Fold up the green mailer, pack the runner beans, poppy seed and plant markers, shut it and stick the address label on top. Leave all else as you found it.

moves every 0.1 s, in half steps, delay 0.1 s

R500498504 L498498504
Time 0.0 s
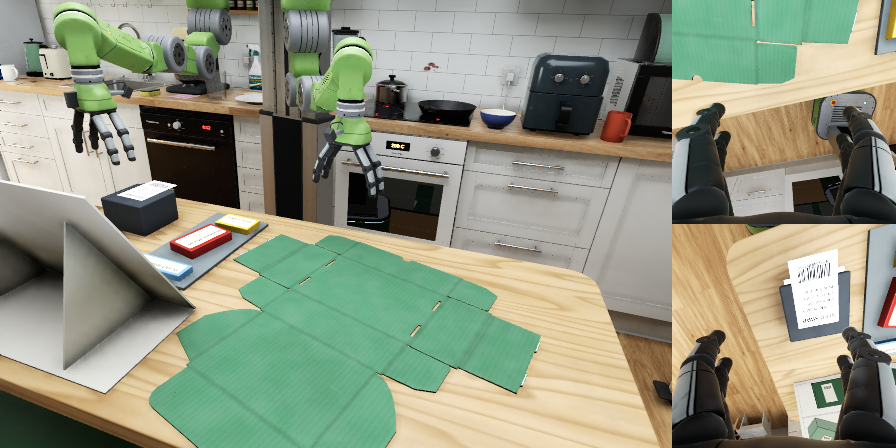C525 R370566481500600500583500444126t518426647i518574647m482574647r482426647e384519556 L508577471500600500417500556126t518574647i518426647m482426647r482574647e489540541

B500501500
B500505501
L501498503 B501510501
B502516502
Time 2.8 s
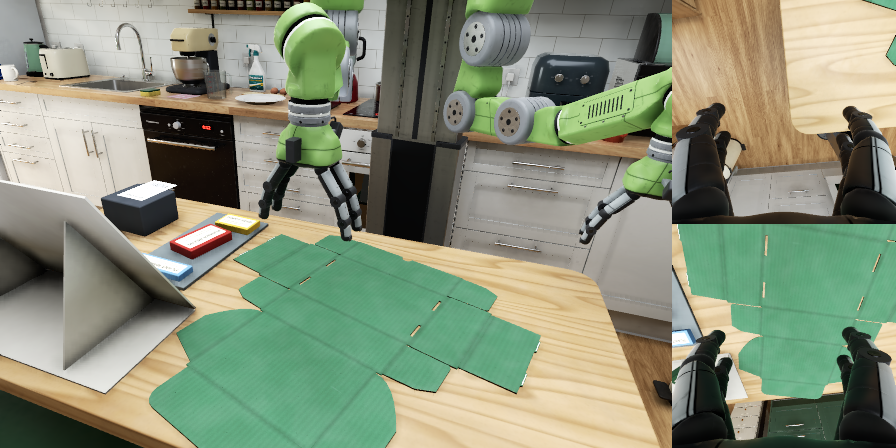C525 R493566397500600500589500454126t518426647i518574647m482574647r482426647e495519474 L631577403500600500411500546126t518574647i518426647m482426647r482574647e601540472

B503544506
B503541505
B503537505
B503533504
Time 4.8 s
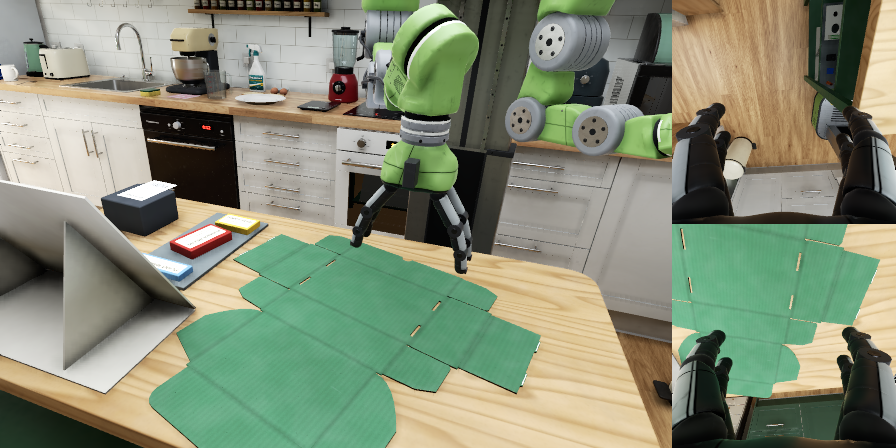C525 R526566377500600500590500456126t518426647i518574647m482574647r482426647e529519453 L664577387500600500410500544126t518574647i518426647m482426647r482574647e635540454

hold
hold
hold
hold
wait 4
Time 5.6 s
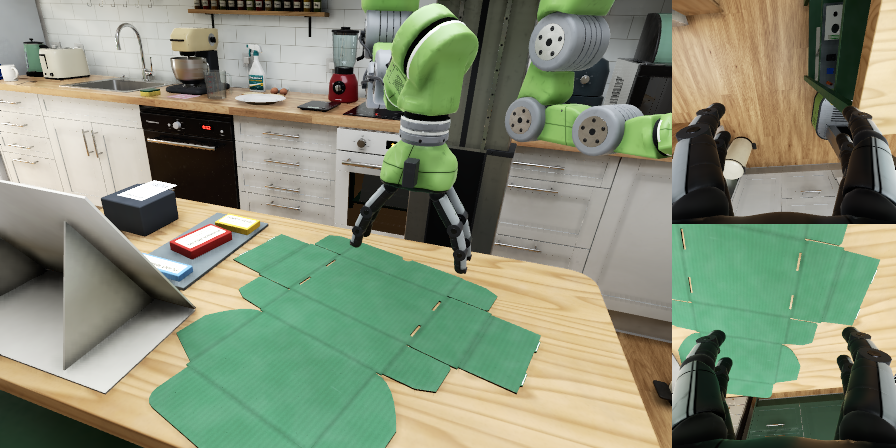C525 R526566377500600500590500456126t518426647i518574647m482574647r482426647e529519453 L664577387500600500410500544126t518574647i518426647m482426647r482574647e635540454

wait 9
R500490504e501490498 L499490502e502492496
R500474504e501474498 L499474502e502476496
R498458504e499460497 L498456504e501460498
R498450504e500452496 L499448506e501454498
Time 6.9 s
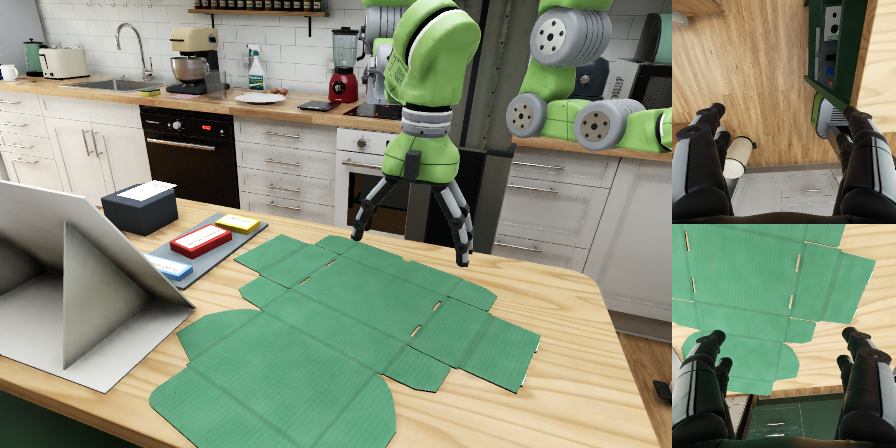C525 R526562377500600500590500456126t518426647i518574647m482574647r482426647e529516453 L664573387500600500410500544126t518574647i518426647m482426647r482574647e635538454

R498448504e500450496 L500448504e502452496
R500456504e501456498 L499456502e502458496
R500468504e501466498 L499470502e501468498
L498486504e500484500
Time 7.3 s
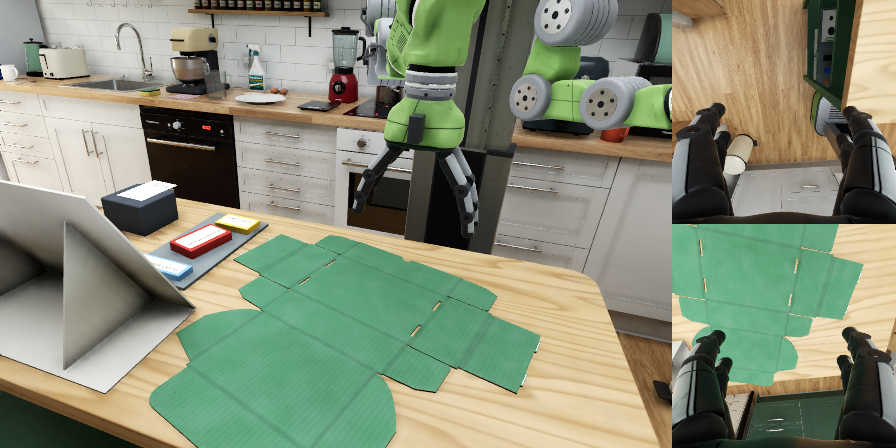C525 R526552377500600500590500456126t518426647i518574647m482574647r482426647e529506453 L664563387500600500410500544126t518574647i518426647m482426647r482574647e635527454

R498496504 L498496504e500496500
Le501500498
hold
hold
R466514522497502497500t500503500i500498500m500498500r500502500e499500497 L457504494499530502500t500497500i500503500m500503500r500497500e486514496
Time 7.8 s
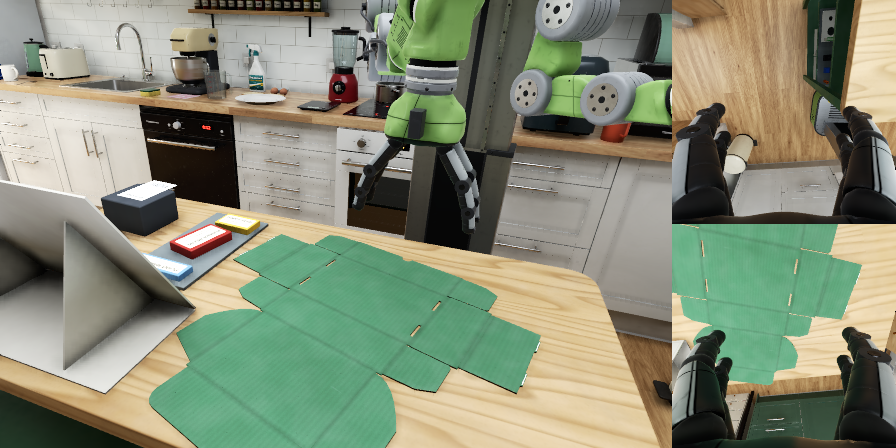C525 R526551377500600500590500456126t518426647i518574647m482574647r482426647e529504453 L664563387500600500410500544126t518574647i518426647m482426647r482574647e635525454

R434532541496506494500t500508500i500492500m500492500r500508500 L415512485498562504500t500492500i500509500m500509500r500491500e473522497
R419542550494506493500t500512500i500488500m500488500r500512500e475530526 L397514481497572503500t500488500i500512500m500512500r500488500e468522497
R420542548494506493500t500510500i500489500m500489500r500511500 L397512481497572503500t500490500i500511500m500511500r500489500
R424540545494506493500t500507500i500489500m500489500r500510500 L401516481497572503500t500492500i500511500m500511500r500489500
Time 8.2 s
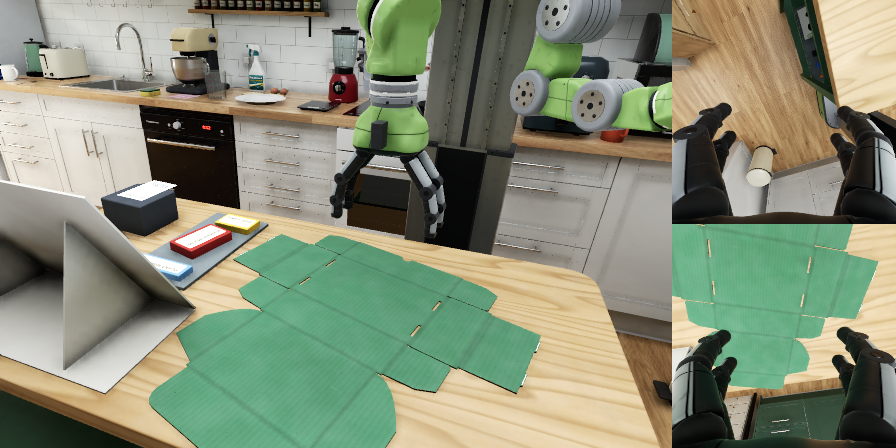C525 R515557383503600498589497454115t518435647i518565647m482565647r482435647e523509460 L650565384498600499432499573114t518565647i518435647m482435647r482565647e630529454

R428544545496506494500t500505500i500489500m500489500r500511500 L404518480497572503500t500494500i500511500m500511500r500489500
R429544543496506494500t500505500i500489500m500489500r500511500 L404518480496572505500t500495500i500511500m500511500r500489500
R429548543496506494500t500506500i500489500m500489500r500511500 L404518480496572505500t500494500i500511499m500511499r500489499
R429550543497506492500t500507499i500489495m500489495r500511495 L403520482494572504500t500493499i500511494m500511494r500489494
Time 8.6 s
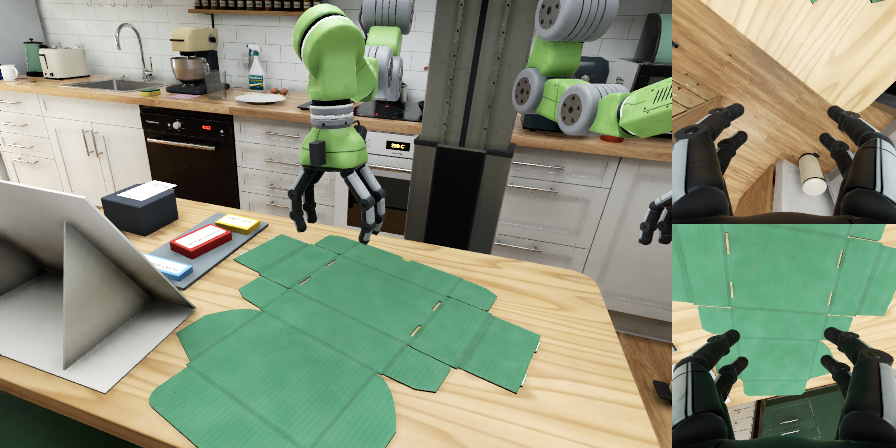C525 R499567393508599493586490450092t518444647i518552647m482552647r482448647e515519470 L628569379496600499481500598091t518556647i518449647m482449647r482551647e623531453

R429552543497506492500t500508500i500489491m500489491r500511491 L401520481494572504500t500492499i500512489m500512489r500488489
R430554541496506494500t500509499i500488485m500488485r500512485 L401520481492570503500t500491499i500513486m500513486r500487486e472504484
R432554540496506494500t500509495i500493490m500493490r500507490 L403522482492570503500t500491494i500504493m500504493r500496493
R434554541496506494500t500509491i500497493m500497493r500504493 L406524481492572503500t500491491i500503494m500503494r500497494
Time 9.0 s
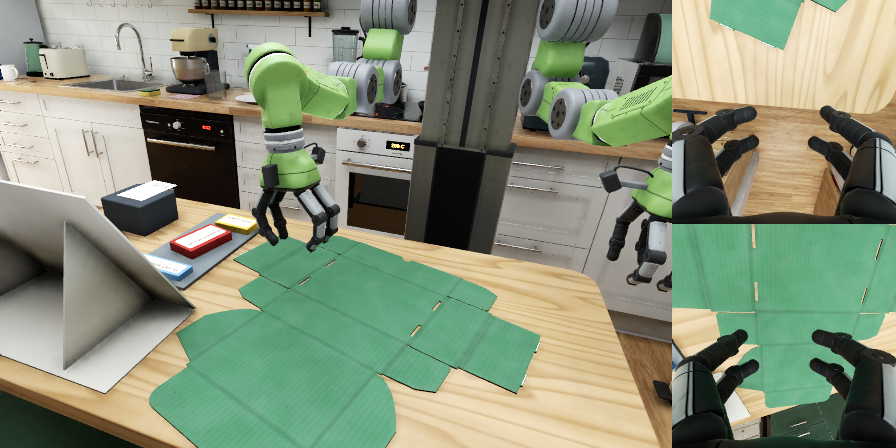C525 R484579402513599490583483447066t518454647i518536638m482536638r482464638e508528478 L606574375494600498536504593064t518546646i518465636m482465636r482535636e617533450

R434556541496506494500t500509488i500498497m500498497r500502497 L406524481492572503500t500491488i500502497m500502497
R433556539496506494500t500510491i500498499m500498499r500502499 L406524481490570502500t500490494i500503499m500503499r500497499
R438552536496506494500t500511499i500488496m500488496r500512496 L407526479490572502500t500490500i500512495m500512495r500487495
R464532523t500498501i500499500m500499500r500501500 L407528479490572502500t500502501i500500499m500500499r500499500
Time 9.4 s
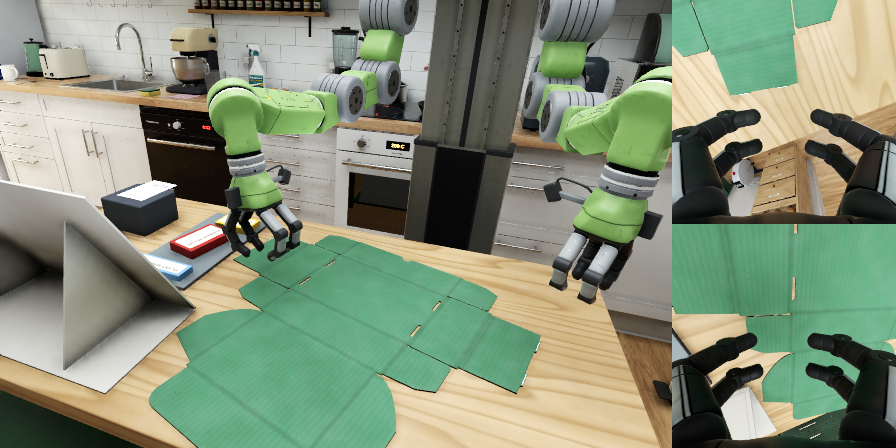C525 R469592410518597487579477443048t518467634i518531631m482531631r482469631e501534483 L585580370491600497579509560048t518533634i518469631m482469631r482531631e610534445

R489510510500502500500t500499497i500503501m500503501r500497501 L406528481490570502500t500501496i500498500m500498500r500502500e461492474
L408528480488570503500t500502496i500494502m500494502r500506502
Rr500497500 L410528481488570503500t500499497
Ri500501500m500501500 L410530481488570502500
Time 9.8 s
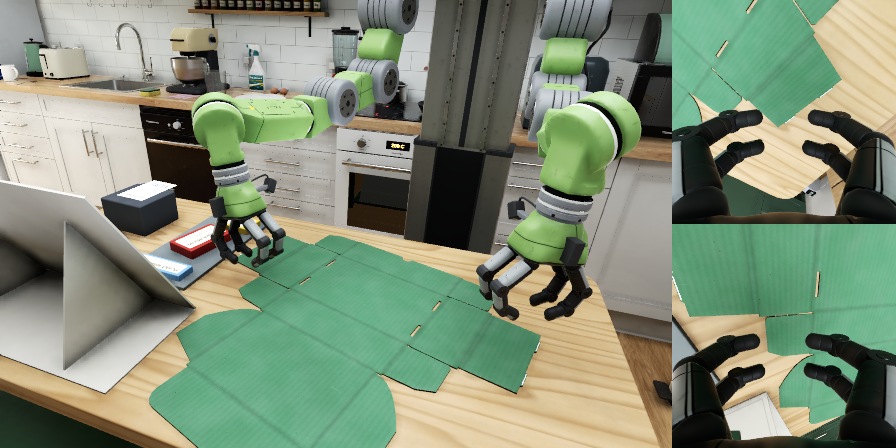C525 R464596413520597486578476442045t518469632i518530631m482530631r482470631e498535484 L563587366489599496599511509045t518531632i518470630m482470630r482529630e601532439

R502498501 L408530480487572501500t500500499r500501500
L408530480486572503500
L415528480488566503500
L450516489490540502500
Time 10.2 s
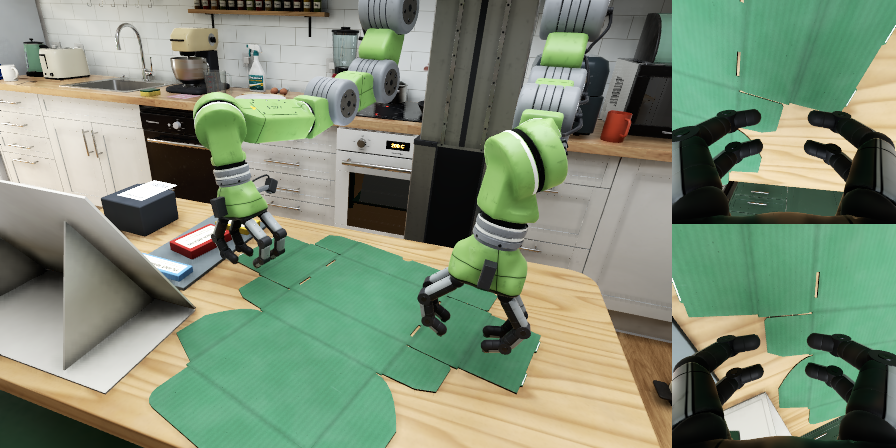C525 R464596413519597486578476442046t518469631i518531631m482531631r482469630e499535484 L542594361486599496588510455046t518531631i518469630m482469630r482531631e589529431

L486502496
L504498500
hold
hold
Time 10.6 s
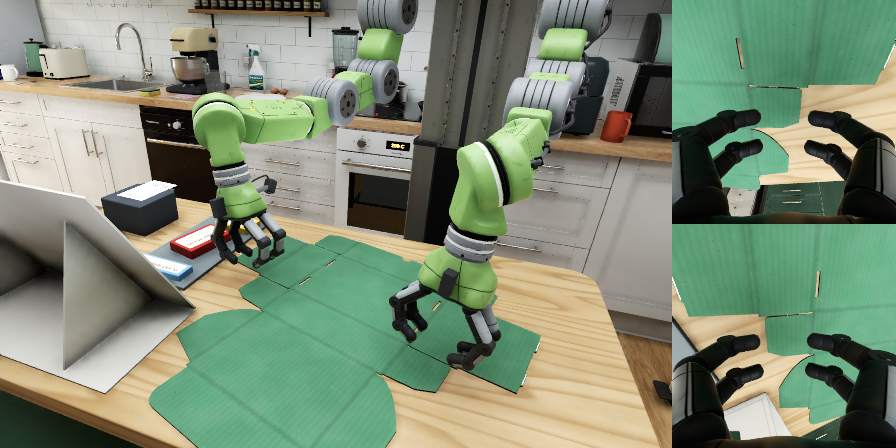C525 R464596413519597486578476442046t518469631i518531631m482531631r482469630e499535484 L535596360485599494579509439046t518531631i518469630m482469630r482531631e586527429

hold
L504498502
hold
Re498530499 L504498502
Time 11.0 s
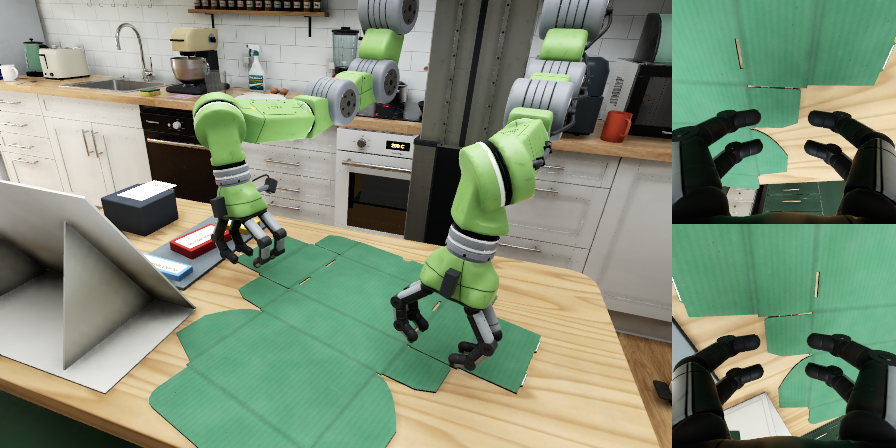C525 R464596413519597486578476442046t518469631i518531631m482531631r482469630e499535484 L535596360485599494579509439046t518531631i518469630m482469630r482531631e586527429

Re498530499
hold
hold
R504532500 L504532502
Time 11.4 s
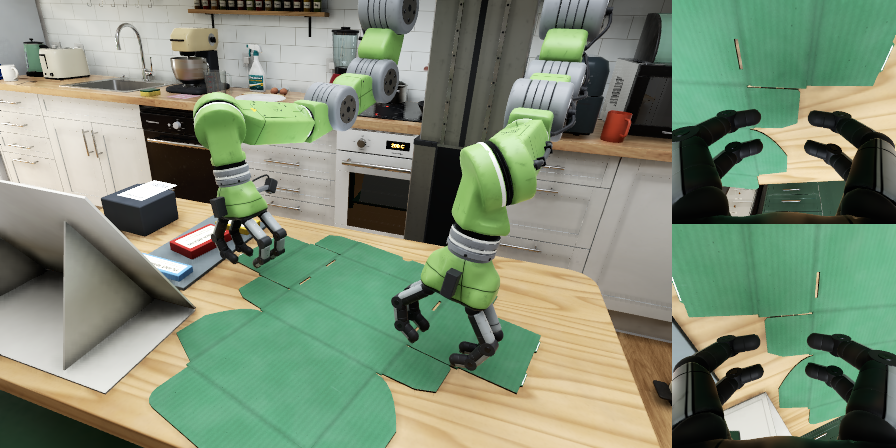C525 R464596413519597486578476442046t518469631i518531631m482531631r482469630e499538484 L536596359485599494579509439046t518531631i518469630m482469630r482531631e586527429

R505564498 L504564502
R506560496 L501562503
R508538497 L497538503
R514516493 L491516511
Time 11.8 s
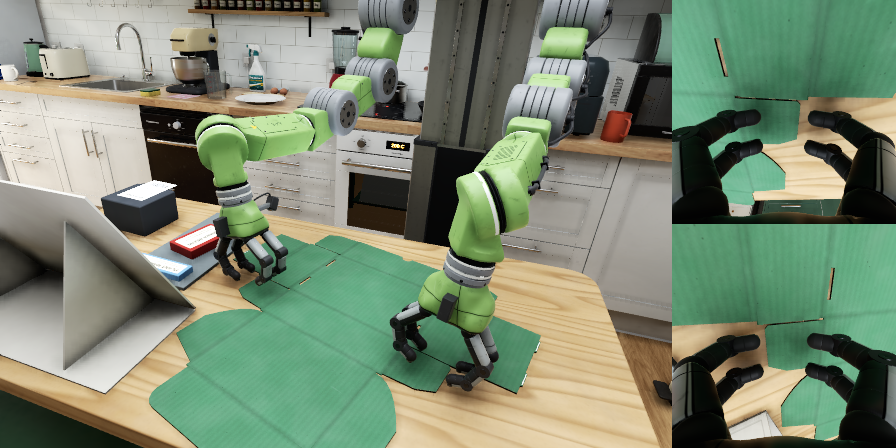C525 R465606412520597486578476442046t518469631i518531631m482531631r482469630e499541483 L536606359485599494579509439046t518531631i518469630m482469630r482531631e585530428

R521502492 L486502518
R518500495 L489502515
R510502498t500501500 Lt500498500
Rt500503499r500502500 Lt500496500
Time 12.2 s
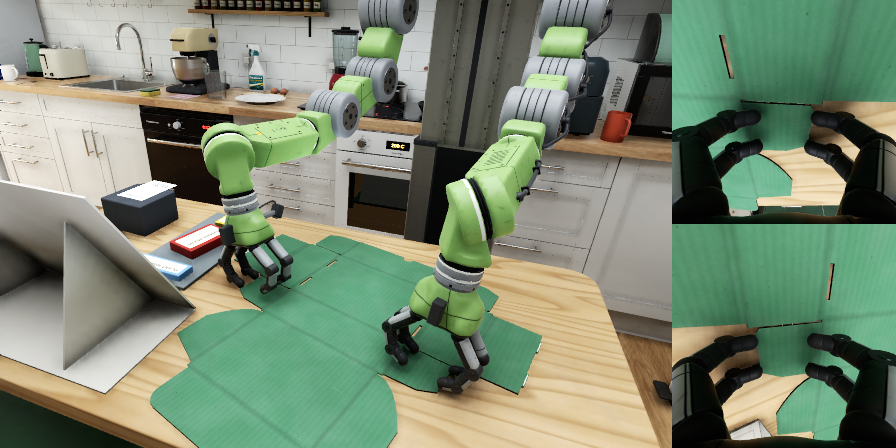C525 R467608411519597486578476442048t518467631i518531631m482531631r482467631e500542483 L533608361485599493579508439049t518535631i518469630m482469630r482531631e584530429

Lt500495500
Rt500504500 Lt500494500
R511502494498498499500r500503501 L508504508504498502500t500493499
R523502482498492499500t500505500 L531502509512492503500
R535502469499486497500t500506499r500504500 L550502511517486505500t500493499
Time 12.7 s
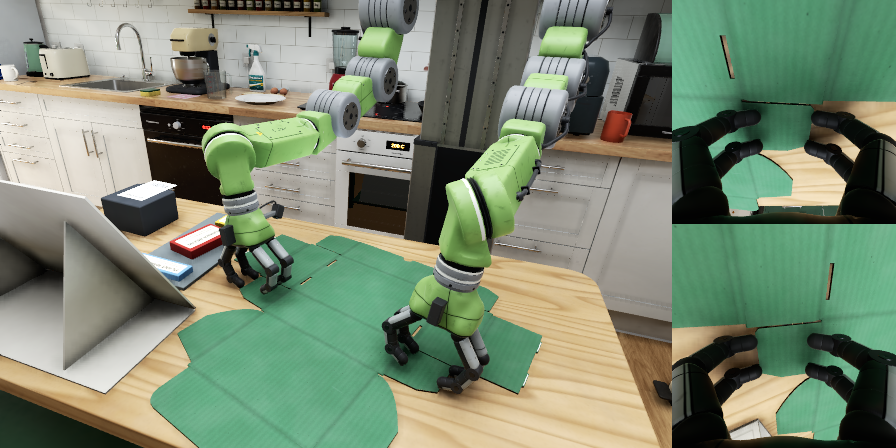C525 R467608410518597486578477442049t518466631i518531631m482531631r482467631e500542483 L534608361485599494579508440049t518534631i518469630m482469630r482531631e584530428

R542504464501484498500 L556502511519484506500t500492499
R544504464501482498500t500506499 L556502511519484506500
R545504467499482497500 L555502513520484509500t500492499
R541504472499486497500t500507499r500504500 L544504515517486507500t500492498
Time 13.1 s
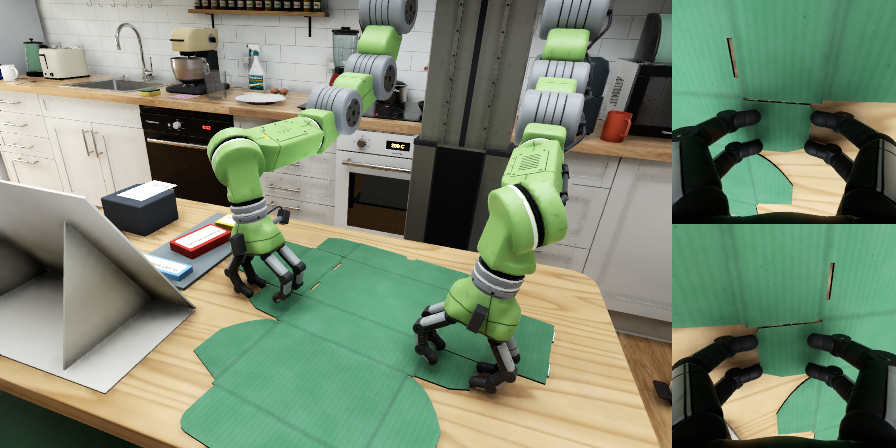C525 R473608403520597489585477452048t518467631i518531631m482531631r482468631e501538476 L546608362482598504585518450048t518533631i518469630m482469630r482531630e591532427

R526504485 L522504514509492504500t500491498
Rr500505500 L504506511506496502500r500501501
R511504500t500508498r500505499 L496506509
Lt500491498r500502502
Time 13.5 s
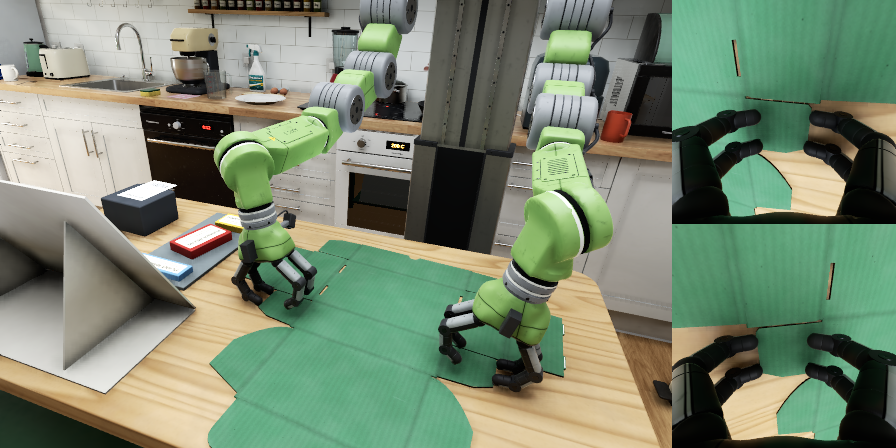C525 R477608399520597490587477457048t518467631i518531631m482531631r482468631e501536473 L552607363479597510587523457047t518532631i518469630m482469630r482530630e596532427

R512502498t500508498r500505499 L493504510502500501500
R514498497502500501500t500508498 L493500510501500498500r500503502
R514494497502500505500t500509498 L493496510500498496500t500490497
R514488497503500508500 L492490509499498493500
